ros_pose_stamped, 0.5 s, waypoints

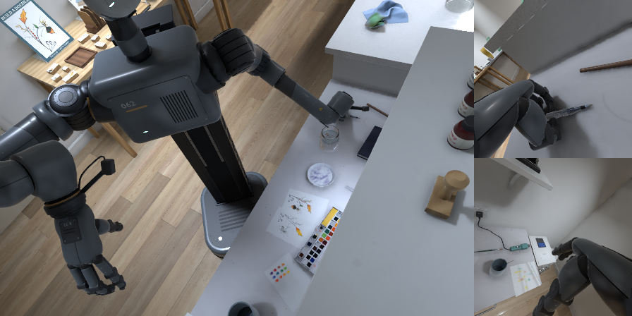R 494 -107 1258, 0 0 -100, 100 0 0, 96, tips 17 -13 122, 29 106 123, 6 107 125, -18 107 121. L -79 599 740, 1 0 -100, 95 -32 0, 2, tips 18 -32 108, 25 -58 109, 6 -44 75, -13 -40 66. Base. Camera 710 230 1796, -56 -9 -82, 17 96 -22
right_pose: {position: {x: 0.4939, y: -0.1072, z: 1.2579}, orientation: {x: -0.707, y: -0.707, z: 0.000, w: 0.000}}
right_gripper: {position: 0.0960}
right_thumb: {thumb_x: 0.0168, thumb_y: -0.0127, thumb_z: 0.1219}
right_index: {index_x: 0.0291, index_y: 0.1060, index_z: 0.1235}
right_middle: {middle_x: 0.0056, middle_y: 0.1070, middle_z: 0.1246}
right_ring: {ring_x: -0.0180, ring_y: 0.1068, ring_z: 0.1211}
left_pose: {position: {x: -0.0795, y: 0.5987, z: 0.7399}, orientation: {x: 0.813, y: 0.583, z: 0.003, w: 0.001}}
left_gripper: {position: 0.0023}
left_thumb: {thumb_x: 0.0175, thumb_y: -0.0322, thumb_z: 0.1081}
left_index: {index_x: 0.0250, index_y: -0.0582, index_z: 0.1092}
left_middle: {middle_x: 0.0056, middle_y: -0.0437, middle_z: 0.0746}
left_ring: {ring_x: -0.0131, ring_y: -0.0403, ring_z: 0.0664}
base: {forward: 0.0000, left: 0.0000, turn_left: 0.000}

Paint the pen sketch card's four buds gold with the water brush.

right_pose: {position: {x: 0.4937, y: -0.1063, z: 1.2574}, orientation: {x: -0.707, y: -0.707, z: 0.000, w: 0.000}}
left_pose: {position: {x: -0.0775, y: 0.5983, z: 0.7579}, orientation: {x: 0.810, y: 0.586, z: 0.003, w: 0.001}}
left_gripper: {position: 0.0003}
left_thumb: {thumb_x: 0.0175, thumb_y: -0.0351, thumb_z: 0.1069}
left_index: {index_x: 0.0250, index_y: -0.0554, index_z: 0.1080}
left_middle: {middle_x: 0.0056, middle_y: -0.0437, middle_z: 0.0701}
left_ring: {ring_x: -0.0132, ring_y: -0.0413, ring_z: 0.0619}
base: {forward: 0.0004, left: 0.0000, turn_left: 0.000}
